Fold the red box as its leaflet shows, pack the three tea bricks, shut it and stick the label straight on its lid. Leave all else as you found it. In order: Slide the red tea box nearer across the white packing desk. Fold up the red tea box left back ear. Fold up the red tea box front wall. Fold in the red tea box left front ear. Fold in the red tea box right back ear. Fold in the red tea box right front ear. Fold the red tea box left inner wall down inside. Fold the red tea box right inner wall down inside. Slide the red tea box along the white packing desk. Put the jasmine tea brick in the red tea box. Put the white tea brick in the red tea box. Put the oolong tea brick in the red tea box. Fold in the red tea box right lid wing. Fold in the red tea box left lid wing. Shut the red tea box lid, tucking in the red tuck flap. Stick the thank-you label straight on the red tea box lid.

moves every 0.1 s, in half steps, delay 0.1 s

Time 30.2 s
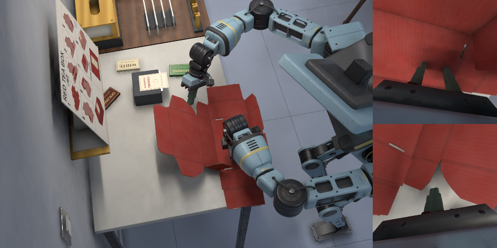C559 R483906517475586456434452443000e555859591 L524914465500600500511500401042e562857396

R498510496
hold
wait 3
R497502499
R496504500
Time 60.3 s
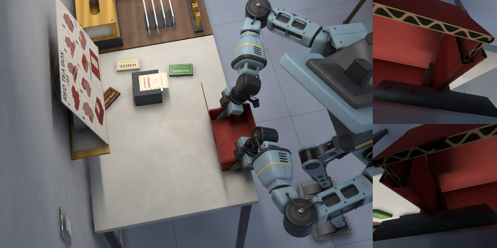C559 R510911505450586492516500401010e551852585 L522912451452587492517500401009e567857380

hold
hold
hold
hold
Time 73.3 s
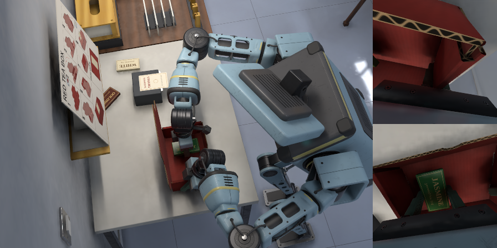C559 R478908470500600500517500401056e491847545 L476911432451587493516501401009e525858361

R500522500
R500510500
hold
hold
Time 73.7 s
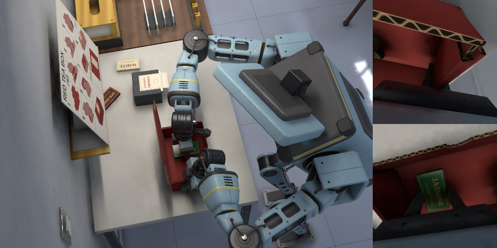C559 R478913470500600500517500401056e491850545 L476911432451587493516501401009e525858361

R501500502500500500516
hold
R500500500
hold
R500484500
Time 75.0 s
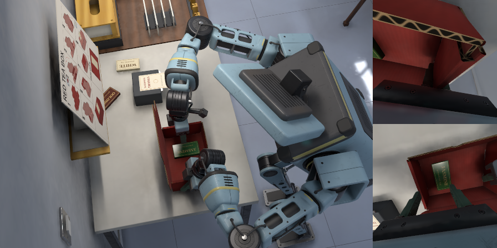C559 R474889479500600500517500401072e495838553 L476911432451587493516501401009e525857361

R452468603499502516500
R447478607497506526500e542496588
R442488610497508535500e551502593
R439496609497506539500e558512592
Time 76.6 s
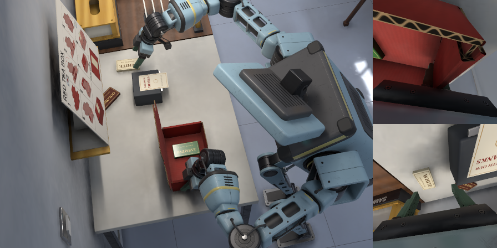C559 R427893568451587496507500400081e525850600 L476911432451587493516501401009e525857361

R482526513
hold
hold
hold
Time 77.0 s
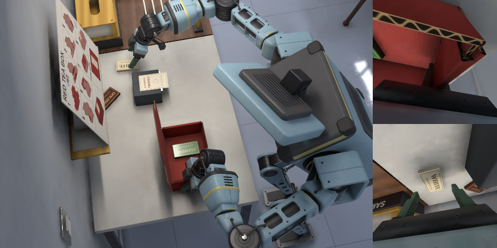C559 R421901575450587496507500400081e522853598 L476911432451587493516501401009e525857361

hold
R490530503500498500500
R480556505
R479558503
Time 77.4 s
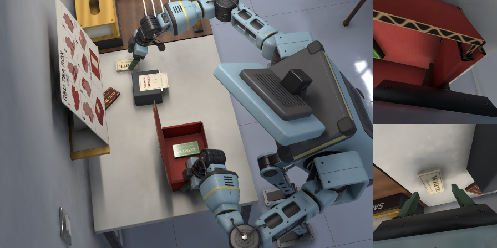C559 R420906575451587496508500400081e522853597 L476911432451587493516501401009e525857361

R485540501498500501493
R493522499
R500506500500500500493
hold
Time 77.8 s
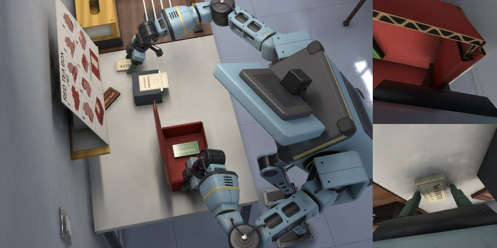C559 R417913575450587496508500400068e519857595 L476911432451587493516501401009e525857361

R500502500500500500493
hold
R499500498500500500493
hold
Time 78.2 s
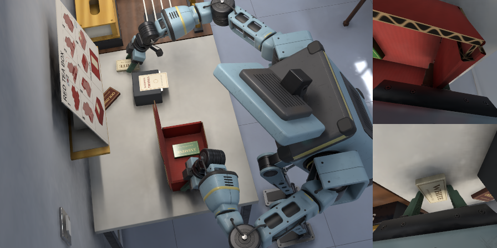C559 R417913575450587496508500400056e519857595 L476911432451587493516501401009e525857361

R500500500500500500493
hold
hold
R500500500
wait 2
R507478501
R520454499
R539426488500498500500
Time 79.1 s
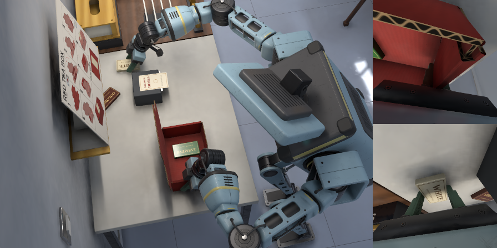C559 R417912575450587496508500400056e520856596 L476911432451587493516501401009e525857361

R556408473e542470531
R570412455500498500500e541470529
R577428439
R577444425499498498500
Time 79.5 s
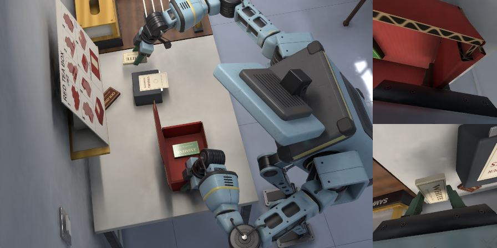C559 R429894570450586496509500400056e528851601 L476911432451587493516501401009e525857361

R577454414499496498500
R575462406
R570468402500498500500
R566474397e475478481
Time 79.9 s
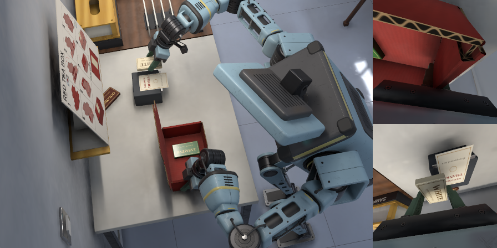C559 R443884554450587495511500401056e531848603 L476911432451587493516501401009e525857361

R564480394499496498500e465476473
R561486391e456472464
R557490388
R553496388500498500500
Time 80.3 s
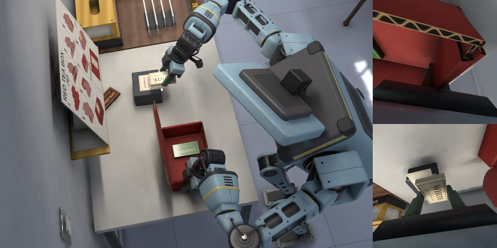C559 R459879528450587494513500401056e524843598 L476911432451587493516501401009e525857361

R549502385
R543508386500498500500
R540514385499496498500e435476407
R536524385e440480398
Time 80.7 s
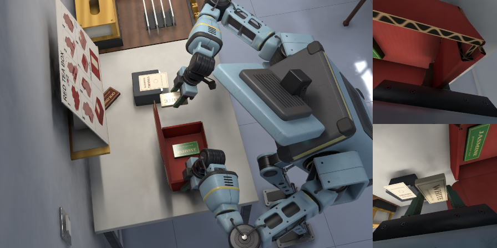C559 R470879503450586494513500401056e509838583 L476911432451587493516501401009e525857361

R529534390500498500500e444494394
R523554400500498500500e452512401
R518568414
R513576440498496501500
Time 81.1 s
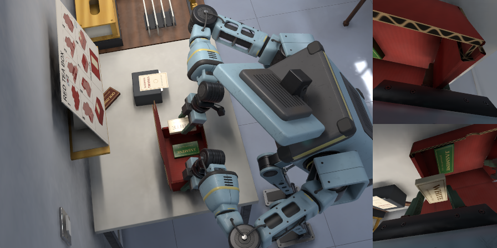C559 R476887479451587493515500401056e497837560 L476911432451587493516501401009e525857361

R506576466
R503564488
R501552497
R500534500
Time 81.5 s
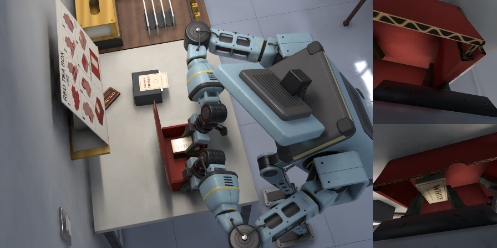C559 R478903470451587492517500401056e492845550 L476911432451587493516501401009e525858361

R500522500
R500510500
hold
hold
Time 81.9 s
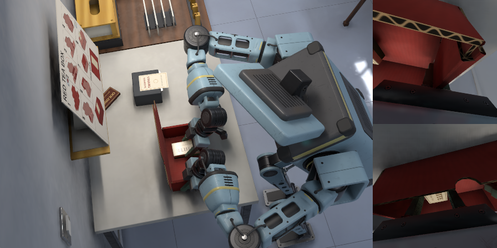C559 R478908470451586491517500401056e492849549 L476911432451587493516501401009e525858361

R501500502502500499516
hold
hold
hold
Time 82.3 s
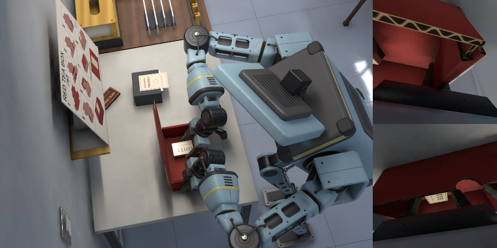C559 R478909470451587492517500401072e492849549 L476911432451587493516501401009e525858361

R500496500
R500472500
R500444500
R503426505e510454511 Le500498500
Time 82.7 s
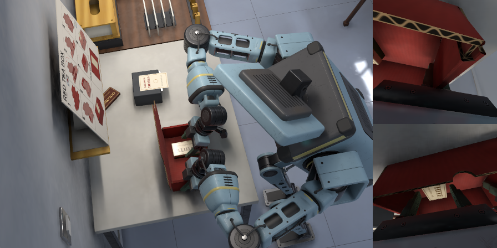C559 R478904470451587492517500401072e492847549 L476911432451587493516501401009e525858361

R503422516e513450518
R500428538500502500500
R492442562500506500500
R483464590500508500500
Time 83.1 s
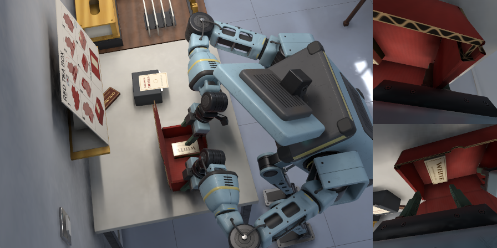C559 R478888476450587492516500401072e495838555 L476911432451587493516501401009e525857361

R477486609500510500500
R474494617500512500500
R473496615501510502500e562514601
R468498613501510502500e567514594
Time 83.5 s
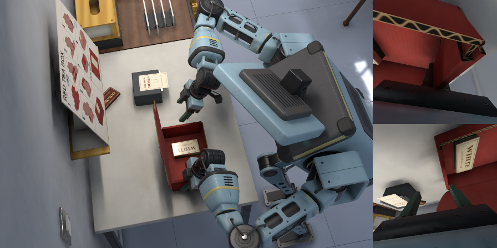C559 R474884496450587495509500400072e505839576 L476911432451587493516501401009e525857361

R457498609501512502539
R438500598500512500500
R419502585500512500500
R403504562501512502500
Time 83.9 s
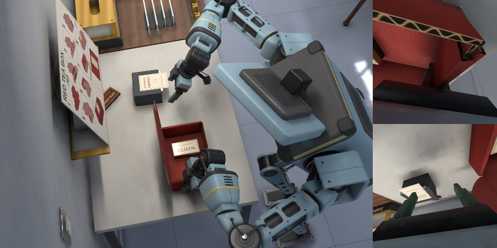C559 R462884523449586500500500400098e518843593 L476911432451587493516501401009e525857361

R392508539501512502500
R383510514501510502500e458496458
R380510500501508502500e450490446
R379508494501508502500
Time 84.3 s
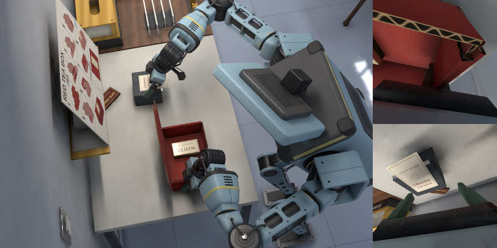C559 R438886531449586504492500400110e515845590 L476911432451587493516501401009e525857361

R383514492501510502500
R398522491502520504500
R414532492500530504500
R433540494500538504500
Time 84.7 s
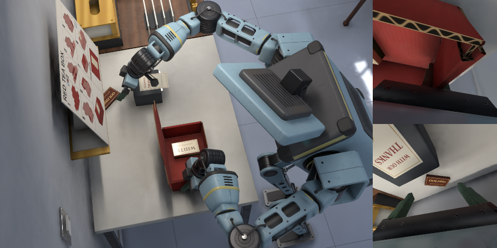C559 R415890530450586511480501402110e503845576 L476911432451587493516501401009e525857361

R445542497500542504500
R452544497502542504500
R456542497502538504500
R472526493502524504500
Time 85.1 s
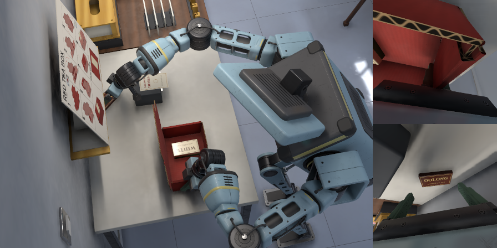C559 R403900531454585526451501413110e495849559 L476911432451587493516501401009e525857361

hold
hold
hold
hold
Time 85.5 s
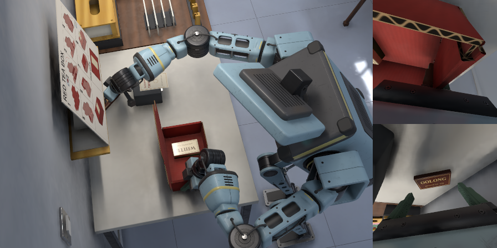C559 R401902531455584530445500416110e493851552 L476911432451587493516501401009e525857361

hold
hold
R499500498
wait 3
R494522505497502499500
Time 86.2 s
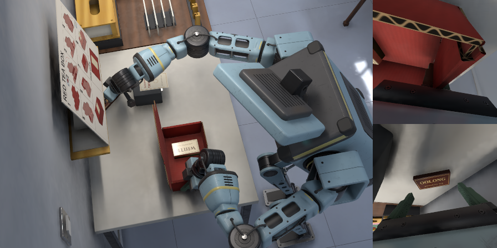C559 R400902530455584530445500416110e492851552 L476911432451587493516501401009e525857361

R489542510496504497500
R489544510
R491530509
R492524506
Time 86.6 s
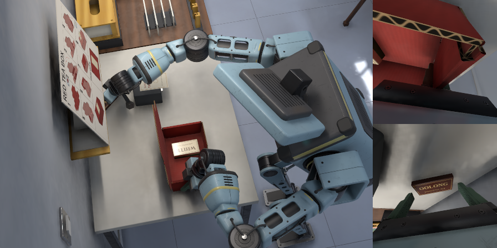C559 R399907532456585529444500417110e492855549 L476911432451587493516501401009e525857361

R494522505500500500493
R495514503
R498504501500500500493
R500500500500500500493
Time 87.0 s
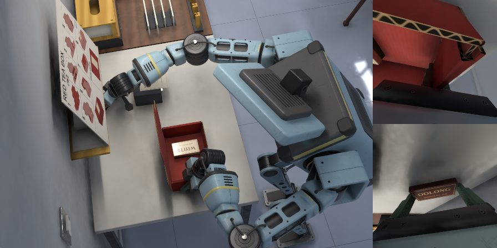C559 R397913533456585530444500417103e492858547 L476911432451587493516501401009e525857361

R500500500500500500493
hold
R500500500500500500493
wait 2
R510468493
R521438488500498500500
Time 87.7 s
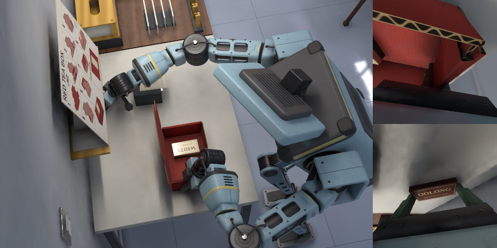C559 R397913533456585530444500417100e492858547 L476911432451587493516501401009e525857361

R532428487500488500500
R540436490500476500500
R544440494500464500500
R547446497500458500500
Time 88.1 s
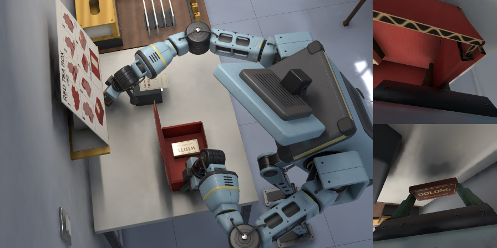C559 R402901530454585527449500414100e494850558 L476911432451587493516501401009e525857361

R556450497500456500500
R570454498499458498500
R592468502499470498500e551482578 Le500502500
R611482504499482498500
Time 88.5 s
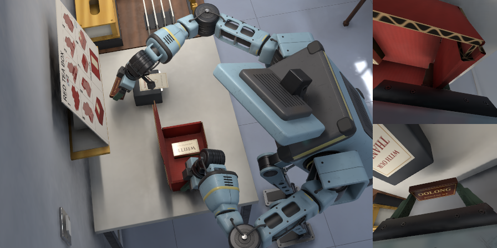C559 R416888529447585510482500402100e503845575 L476911432451587493516501401009e525857361

R622490504499490498500
R623492503499492498500
R621494493502492499500
R618494477502490499500
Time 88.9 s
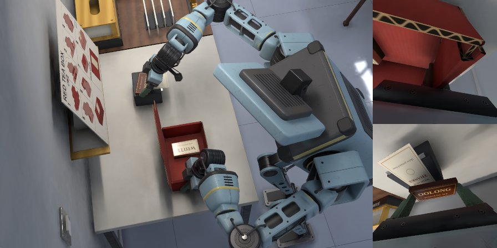C559 R441885530447585504492500400100e515844591 L476911432451587493516501401009e525857361

R606496449499488498500e512486506
R591498425499488498500e484478481
R570500404501488497500
R549502390499490498500
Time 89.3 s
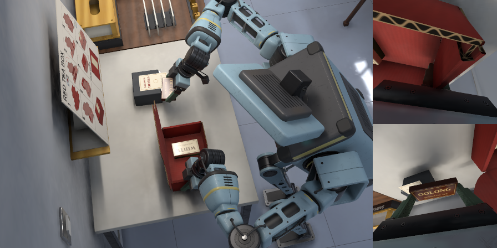C559 R464883520446584500501500400100e518842593 L476911432451587493516500401009e525858361

R534506382499490498500
R526504379500488500500e435476396
R523502378500488500500
R521504381500490500500
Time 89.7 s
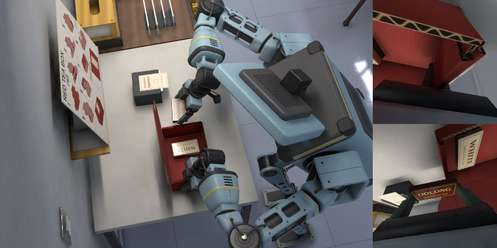C559 R473884494447585496509500400100e503838574 L476911432451587493516501401009e525857361

R520516388500490500500
R518528403498492501500
R512548441498494501500
R503566479e490528478
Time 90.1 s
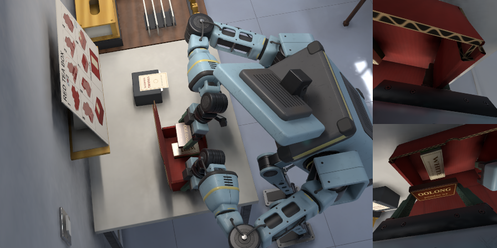C559 R477888470448585492516501401100e494837550 L476911432451587493516501401009e525857361

R499568498
R501560502
R503540501
R503522501
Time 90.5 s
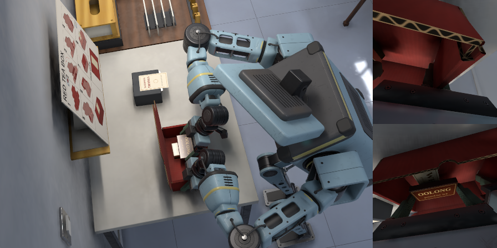C559 R477902467447585491517500401100e492844547 L476911432451587493516501401009e525858361

R500508500
hold
R500500500
hold
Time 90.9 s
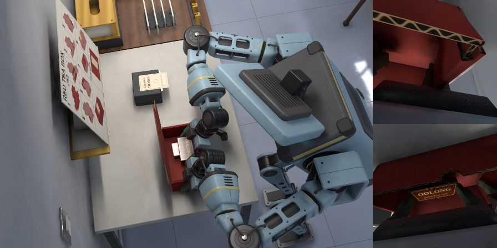C559 R478905467447585491517500401100e492846546 L476911432451587493516501401009e525858361

hold
hold
R501500502
R499500503
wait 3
R500500500500500500510
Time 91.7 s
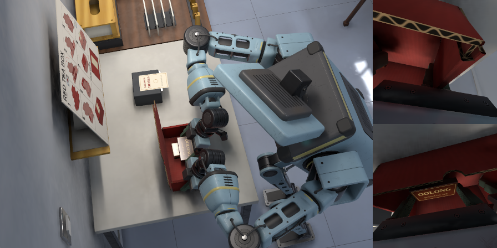C559 R477905467447585491517500401100e492846547 L476911432451587493516501401009e525858361

R500500500500500500506
hold
hold
R500484500
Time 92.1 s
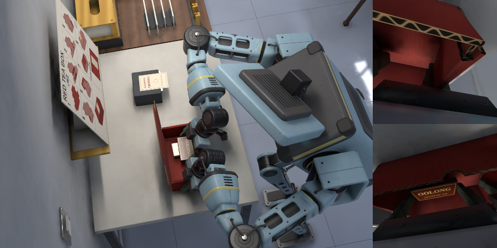C559 R477905467447585491517500401106e492846547 L476911432451587493516501401009e525858361

R500456500
R506434504
R513424509
R510426522489508492493
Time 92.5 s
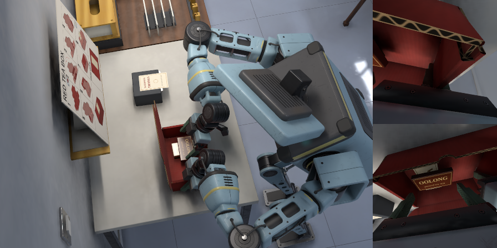C559 R478894468447585491517500401106e493841548 L476911432451587493516501401009e525858361

R498438541468522480500
R481452558455532471500 L494500492
R469464570455534466493 L483500479
R460472575457536465500e553526610 L475500467
